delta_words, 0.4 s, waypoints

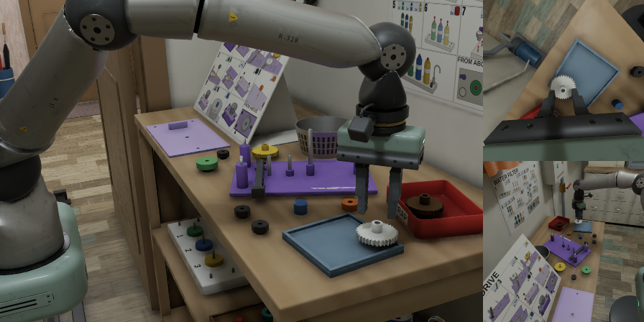R 180 346 699, 0 100 0, -90 0 44, 32. Base. Camera 1214, -2 35 93, 100 5 0

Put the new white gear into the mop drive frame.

R right 1 down 23 near 1 tipaway 0 B500500500
